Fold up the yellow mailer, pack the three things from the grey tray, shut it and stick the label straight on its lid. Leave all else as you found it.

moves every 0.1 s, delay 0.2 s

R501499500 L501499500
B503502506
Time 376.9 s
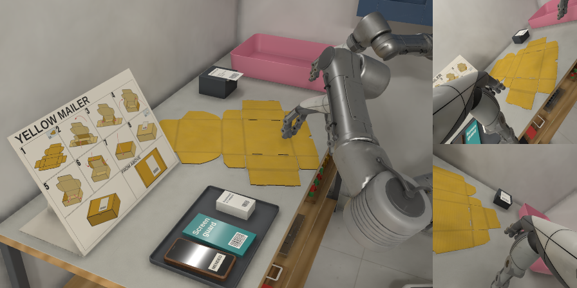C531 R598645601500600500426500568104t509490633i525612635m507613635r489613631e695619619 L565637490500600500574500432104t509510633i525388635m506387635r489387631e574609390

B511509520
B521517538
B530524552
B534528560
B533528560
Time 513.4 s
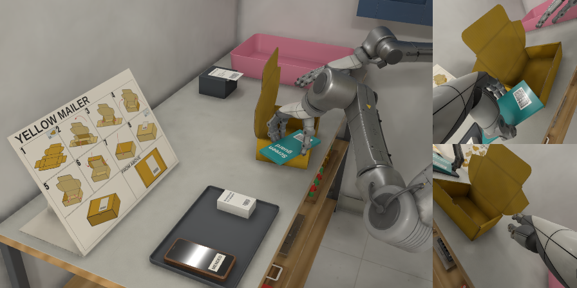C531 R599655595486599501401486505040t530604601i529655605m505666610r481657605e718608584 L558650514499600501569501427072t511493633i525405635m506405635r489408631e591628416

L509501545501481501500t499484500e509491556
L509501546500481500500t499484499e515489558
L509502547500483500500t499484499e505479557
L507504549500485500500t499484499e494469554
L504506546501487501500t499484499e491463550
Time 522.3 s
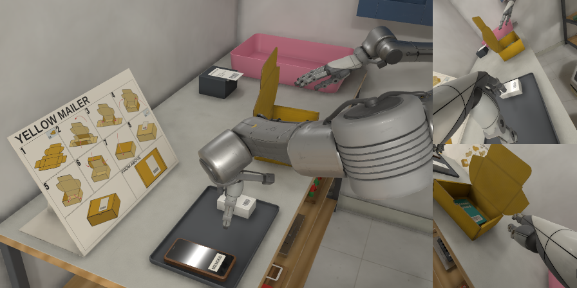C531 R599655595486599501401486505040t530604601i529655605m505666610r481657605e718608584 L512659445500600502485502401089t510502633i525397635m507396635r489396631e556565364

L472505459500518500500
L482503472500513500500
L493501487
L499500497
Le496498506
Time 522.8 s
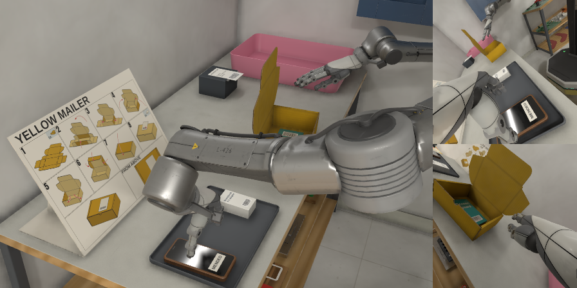C531 R599655594486599501401486505040t530604601i529655605m505666610r481657605e718608584 L501661429500600503461502408089t510502633i525397635m507396635r489396631e555571369

hold
hold
hold
hold
hold
L502499500
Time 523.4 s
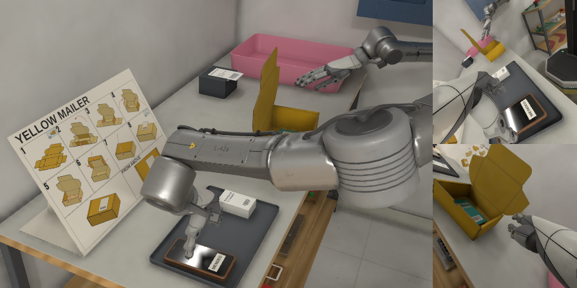C531 R599655594486599501401486505040t530604601i529655605m505666610r481657605e718608584 L500661429500600502461502408089t510502633i525397635m507396635r489396631e555571369

hold
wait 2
L502509499500499500500t501496500i500503500m500504500r500504500
L502519499500498500500t501494500i500505500m500506500r500506500
L502524499t501494500i500505500r500506500
L501521500500499500500t501495500i500505500m500505500r500504500
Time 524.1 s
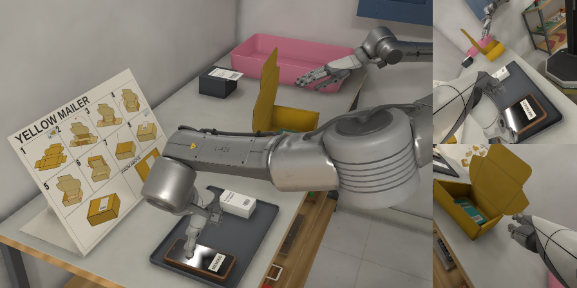C531 R599655595486599501401486505040t530604601i529655605m505666610r481657605e718608584 L501663429501600502462502408084t510499634i525399635m506399635r489399631e555573370

L501513500t500495500i499502500m500502500
L501504500t501488500i499506500m500504500
L501499499t500498500i500501500m500501500
L501500499t499503500
L501502500
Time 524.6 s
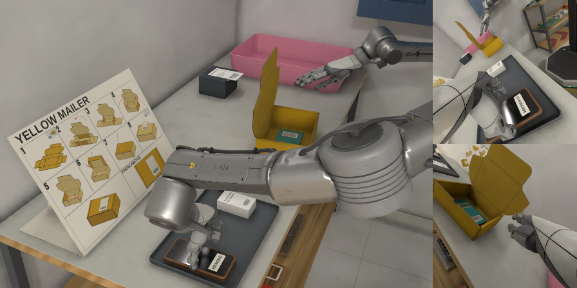C531 R599655595486599501401486505040t530604601i529655605m505666610r481657605e718608584 L501671429501600502463502407066t512488634i524406635m506405635r489404631e556577373

L501503501
L503502504
L505500508
L506499510
L505499510
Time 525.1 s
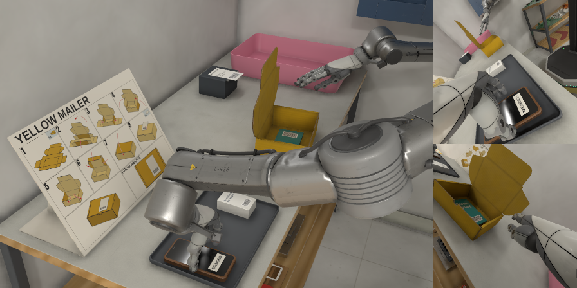C531 R599655595486599501401486505040t530604601i529655605m505666610r481657605e718608584 L502672430501600501463502407073t511495633i525405635m506405635r489404631e556578374

L503499506t500498501
L502497502
L501495498
L500494497t500497500
Lt500499500
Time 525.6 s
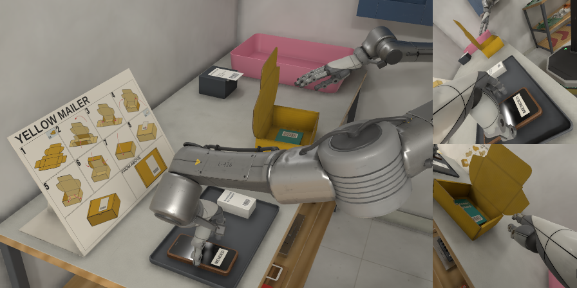C531 R599655595486599501401486505040t530604601i529655605m505666610r481657605e718608584 L503671433501600501463501407073t511494634i525405635m506405635r489404631e556578373

hold
Lt500501500
hold
L501499499t500503500i500498500m500498501r500498500
L500499498t499505499i500496500m500496500r500496500
L499499496i500496500m500496500
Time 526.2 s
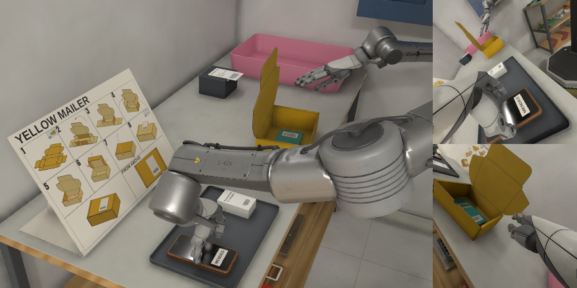C531 R599655595486599501401486505040t530604601i529655605m505666610r481657605e718608584 L502670432501600502463502407074t511494634i525404635m506404635r489403631e556577373

L499499497
L500500499t500501500
L501505500e497502508
L501510499
L501510500
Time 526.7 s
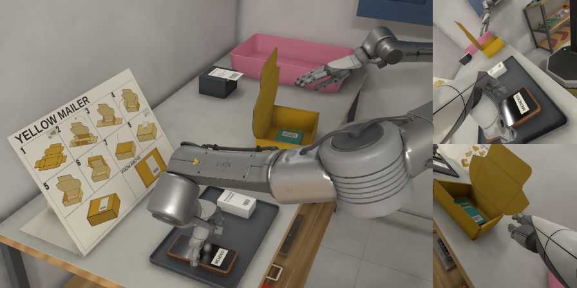C531 R599655594486599501401486505040t530604601i529655605m505666610r481657605e718608584 L502672431501600502463502407081t511498634i525401635m506401635r489400631e555578374

L501507500
L501503499
hold
hold
hold
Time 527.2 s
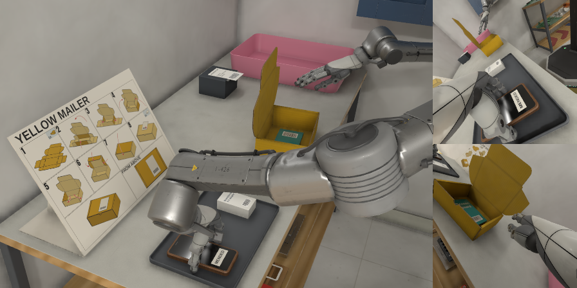C531 R599655595486599501401486505040t530604601i529655605m505666610r481657605e718608584 L502674431500600501463501407081t511498634i525401635m506401635r489400631e555579376

Le502506502
Le505513501
Le509519500
Le510522501
Le511523502
Le510522504
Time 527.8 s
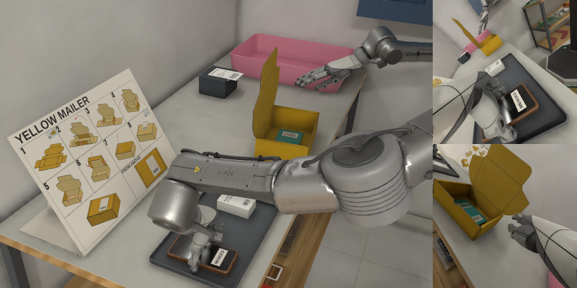C531 R599655595486599501401486505040t530604601i529655605m505666610r481657605e718608584 L502674431501600501463501407081t511498634i525401635m506400635r489400631e558585375

hold
hold
hold
Lt501495500i500503500m500504500r500504500
Lt501494500i500505500m500505500r500506500
Li500505500m500505500r500506500
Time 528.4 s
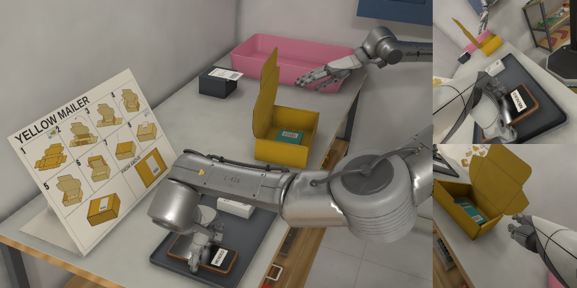C531 R599655595486599501401486505040t530604601i529655605m505666610r481657605e718608584 L502674431500600501463501407079t511497633i525402635m506402635r489402631e561590375

Lt501494500i500505500m500505500r500506500
Lt501493500i500505500m500505500r500505500
Li500505500m500505500r500505500
Lt500498500i499500500m500505500r499500500
Lt500495501i500501500m500501500r499500500
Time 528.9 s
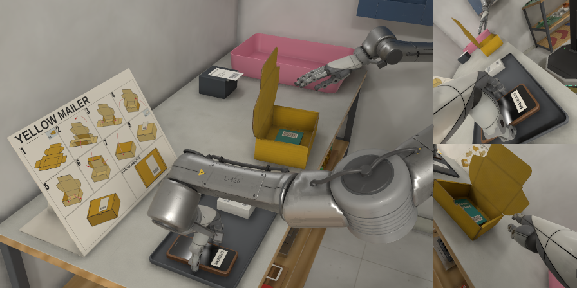C531 R599655595486599501401486505040t530604601i529655605m505666610r481657605e718608584 L502674431500600501463501407070t511494633i525408635m506409635r489409631e561590375

Lt501487500i500505500m500501500r500501500
Lt501479500i500510500m500503500r500503500
L501500500t501477499i499511500m500505500
L501498500t501478498i499511499m500506499
L501494500t501479498
L502489500t501479498
L503478502500498500500t501479498r500504500
L506466506500495500500t501479498
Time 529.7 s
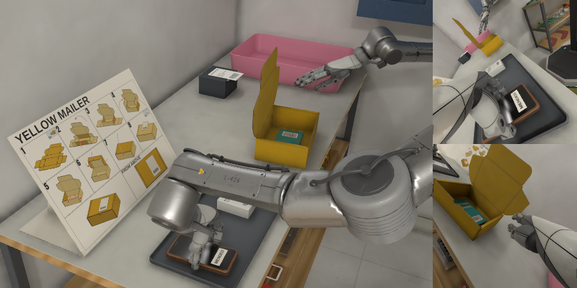C531 R598655595486599501401486505040t530604601i529655605m505666610r481657605e718608584 L502673432501600501463502407067t512492634i525409635m506409635r488408631e561590374

L513464516500491500500t501479498
L523474528500486500500t501479498
L531485538501483500500t501479498
L534490542501482500500t501479498
L535492543501481500500t501479498
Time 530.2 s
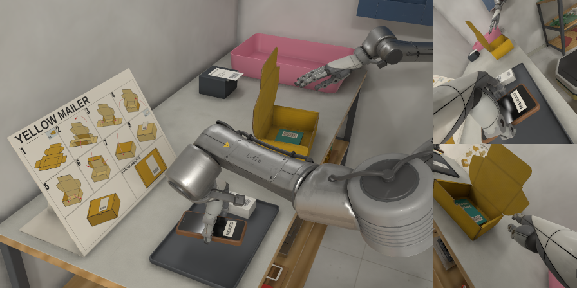C531 R599655594486599501401486505040t530604601i529655605m505666610r481657605e718608584 L510659443500600501482501402067t512492634i525409635m506409635r488409631e565585362

L535493544501481500500t501479498
L536492545501481500500t501479498
L535492545501481500500t501479498
L536492545501481500500t501479498e515540522
L535492545501481501500t500479498e518544529
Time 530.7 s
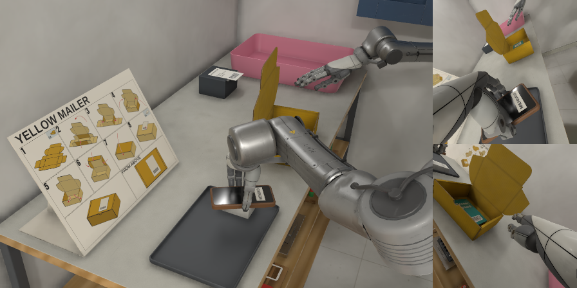C531 R599655595486599501401486505040t530604601i529655605m505666610r481657605e718608584 L527656466500600501516501401067t512492634i525409635m506409635r488409631e569594363

L535492544501480501500t500479498
L534492544500480500500t500479498
L534493544500481500500t500479498
L534493544500481500500t500479498
L532494545500481500500t500479498
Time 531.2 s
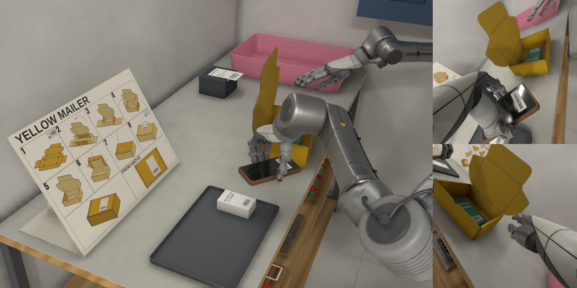C531 R599655595486599501401486505040t530604601i529655605m505666610r481657605e718608584 L544652490500600501549501413067t512492634i525409635m506409635r488409631e578615382

L527495547500481501500t500479498
L522498550500481501500t500479498
L516500553499481500500t500479498e514507567
L513501554499481500500t500479498e502494565
L512501554500481500500t500479498e503489565
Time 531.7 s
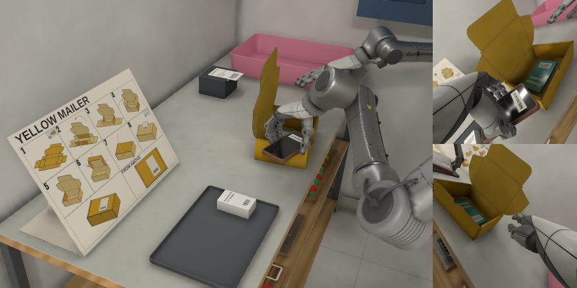C531 R599655595486599501401486505040t530604601i529655605m505666610r481657605e718608584 L557650518499600501579501438067t512492634i525409635m506409635r488409631e588626414

L511501554500482501500t500479498e511489565
L511502554500484501500t500479498e510483564
L509503553500486500500t500479498e499472559
L506505551500488500500t500479498e491462555
L503505539500492500500t500479498e491465543
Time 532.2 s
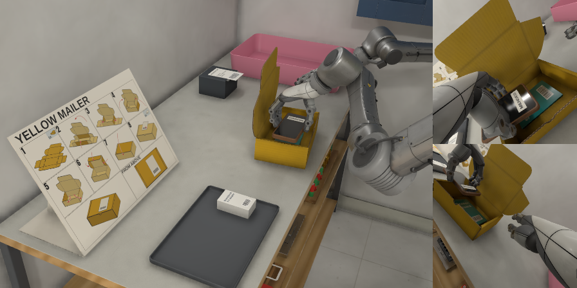C531 R599655595486599501401486505040t530604601i529655605m505666610r481657605e718608584 L561652544499600500592501462067t512492634i525409635m506409635r488409631e589617447

L501502520500496500500t500479498e494478524
L500500505t500479498e496490509
L500498499501500500500t500479498e498496502
Lt500479498e499498502
Lt500479498
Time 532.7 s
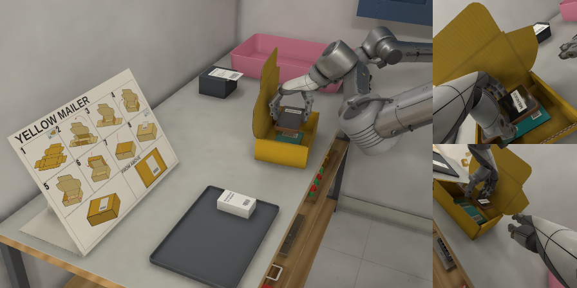C531 R599655595486599501401486505040t530604601i529655605m505666610r481657605e718608583 L562653556499600500595501469067t512492634i525409635m506409635r488409631e586608458

Lt500479498
Lt499479498
Lt499479498
L500498497t499479498
Lt499479498
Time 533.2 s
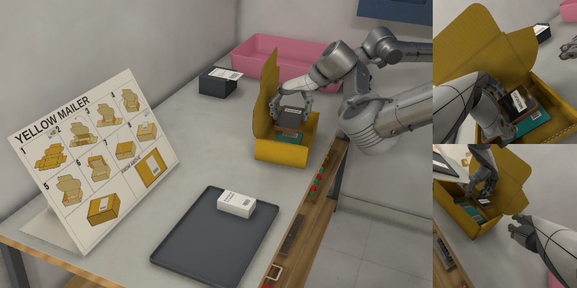C531 R599655595486599501401486505040t530604601i529655605m505666610r481657605e718608584 L561653556499600500595501469067t512492634i525409635m506409635r488409631e586608458

Lt499479498
L500499499t499479498i500511499
Lt499479498
L500500499t499479498
L501510499t499479498e495494502
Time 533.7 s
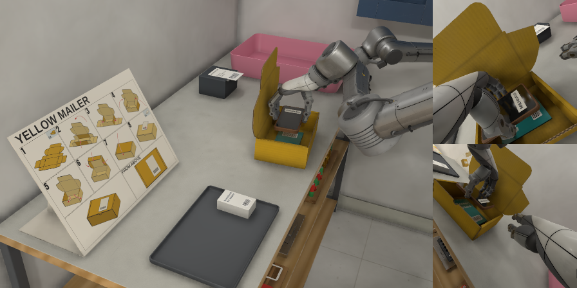C531 R599655595486599501401486505040t530604601i529655605m505666610r481657605e718608584 L561654555499600500595501469067t512492634i525409635m506409635r488409631e586608458

L501522499t499479498e491490502
L500528498t499479498e490489503
L500527498t499479498e492489504
L500522498t499479498e494490506
L500517499t499479498e496491506
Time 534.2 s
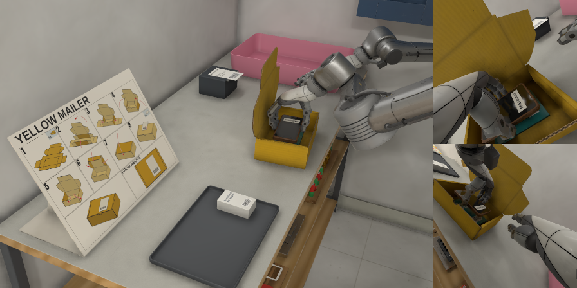C531 R599655595486599501401486505040t530604601i529655605m505666610r481657605e718608583 L561665555498600500595502469067t512492634i525409635m507409635r488409631e582604458

L501511499t499479498e497493505
L501506499t499479498e498494505
Lt499479498
L500499498t499479498
Lt499479498
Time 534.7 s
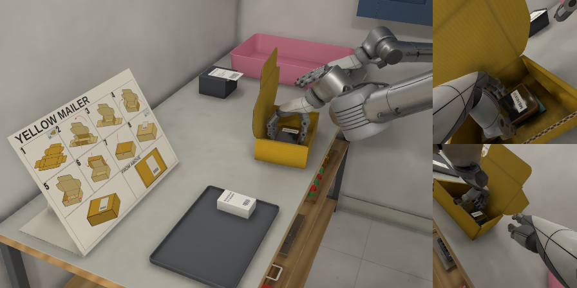C531 R599655595486599501401486505040t530604601i529655605m505666610r481657605e718608584 L561671556499600500595501469067t512492634i525409635m507409635r488409631e581601460

Lt499479498
Lt499484499i499508500m500504500r500502500
Lt500495500i500503500m500501500r500501500
Lt500501500i500499500m500499500r500499500
hold
Li500499500m500499500r500499500
Lt500501500i500499500m500499500r500498500
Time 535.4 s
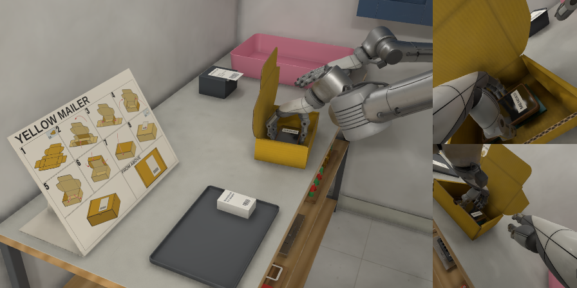C531 R599655595486599501401486505040t530604601i529655605m505666610r481657605e718608584 L561671555499600500595501469070t511494634i525408635m507407635r488408631e580601460

Lt500503500i500497500m500497500r500496500
Lt499506500i500493500m500494500r500493500
Lt499504500i500493500m500494500r500493500
Lm500495500r500496500
Lt500499500m500496500
Lt500499500
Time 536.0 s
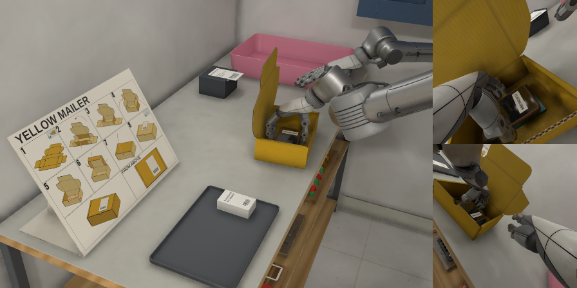C531 R599655595486599501401486505040t530604601i529655605m505666610r481657605e718608584 L561671555499600500595501469083t510499634i525400635m507401635r488400631e580601460

hold
hold
Le506505501
Le515515499
L501499499i499500500e523522498
Le527523499
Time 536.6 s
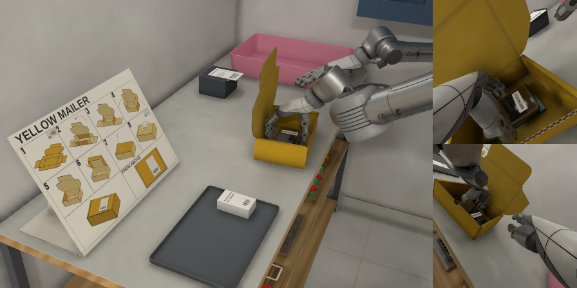C531 R599655595486599501401486505040t530604601i529655605m505666610r481657605e718608584 L561671555499600500595501469083t511498634i525400635m507399635r488400631e583604459

Lm500501500e528521500
Le523515501
L500500498
hold
hold
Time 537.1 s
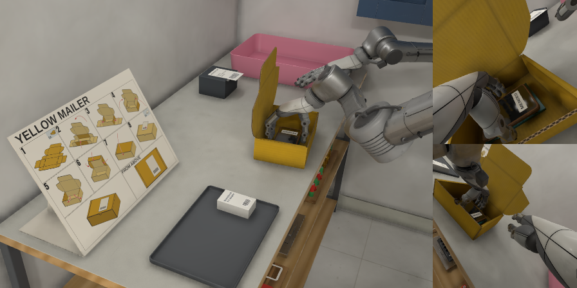C531 R599655595486599501401486505040t530604601i529655605m505666610r481657605e718608584 L561671555499600500595501469082t511498634i525400635m507400635r488400631e594613458

hold
L501488499r500499500e493495501
L501478499e484489501
L501475499e481485501
L501477497e480484500
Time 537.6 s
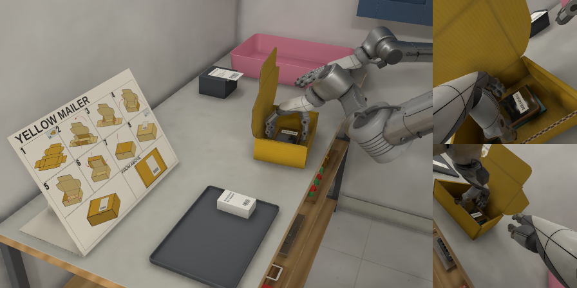C531 R599655595486599501401486505040t530604601i529655605m505666610r481657605e718608584 L561666556499600501595502469082t511498634i524400635m507400635r488399631e590611458

L504472491500502500500e473484493
L506468482500505500500e470487484
L503474473499511500500e471494471
L498485466499515499500e472498461
L495493462500518499500e473499454
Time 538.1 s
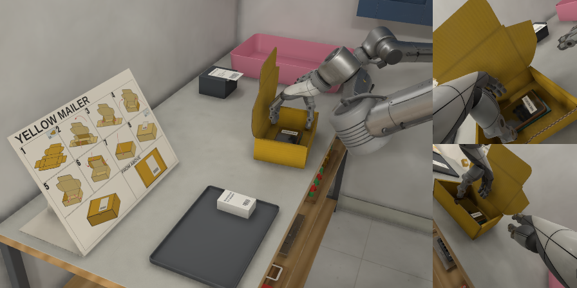C531 R599655595486599500401486505040t530604601i529655605m505666610r481657605e718608584 L563653549498600501592502462082t511498634i524400635m507400635r488399631e577605450

L494496461500519499500e476499451
L493497461500519500500e481501451
L493497461500519500500e483498451
L493497461500520499500
L493497461499520499500
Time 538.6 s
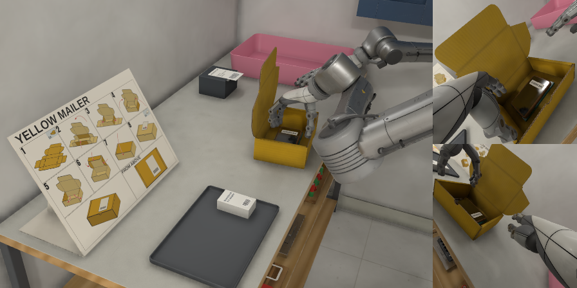C531 R599655595486599500401486505040t530604601i529655605m505666610r481657605e718608584 L559651528498600502573502431082t511498634i524400635m507400635r488399631e566605424

L491498462499519499500
L489498463500519500500
L484501466500519500500e484474458
L480503469500519499500
L477504471500520499500
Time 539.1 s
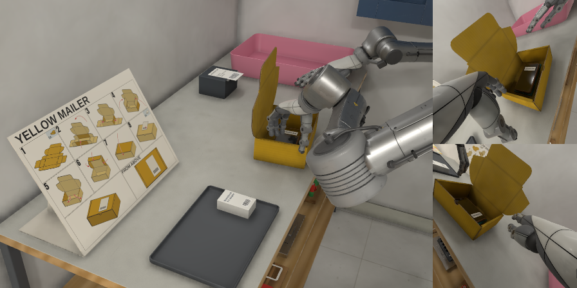C531 R599655595486599501401486505040t530604601i529655605m505666610r481657605e718608584 L554651510498600501545502411082t511498634i524400635m507400635r488399631e558596400

L475505471500520499500
L474506472500519499500
L474506472500519500500
L475505472500519500500
L475505472500519499500
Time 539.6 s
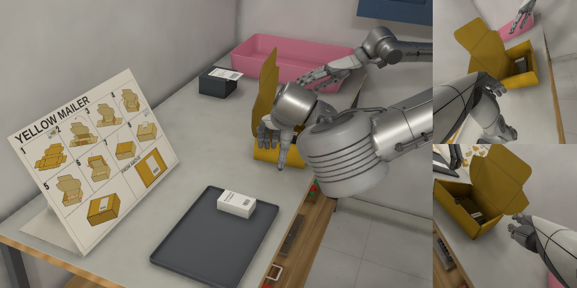C531 R599655595486599501401486505040t530604601i529655605m505666610r481657605e718608584 L541654495499600501510501401082t511498634i524400635m507400635r488399631e551578387

L475504473500518499500
L474504474500517500500e488457514
L474504474500517501500e495482507
L476505473500518500500e502507497
L478505474499519499500
